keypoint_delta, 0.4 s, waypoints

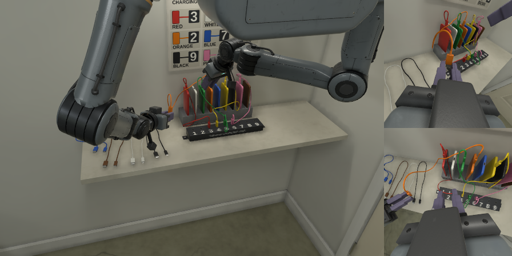R 67 489 1032, -33 83 46, 80 -1 60, 21. L -84 583 953, 42 32 85, 90 -6 -43, 15. Base. Camera 1514, 1 56 83, 100 -1 0

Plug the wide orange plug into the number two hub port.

R426488468489507460473507476 L489511504501436511529433500 B500500500
